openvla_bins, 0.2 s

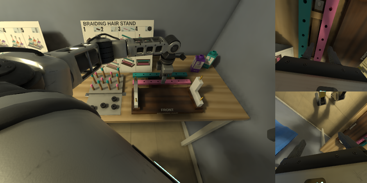R 303 107 169, 0 61 79, -80 -48 36, 110. L 144 -76 612, 0 60 80, 2 80 -60, 46. Base. Head 37 53. Camera 490, 0 -61 -79

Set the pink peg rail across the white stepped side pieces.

128 128 128 128 128 128 255 128 135 138 127 129 129 108 128 128 128 128 128
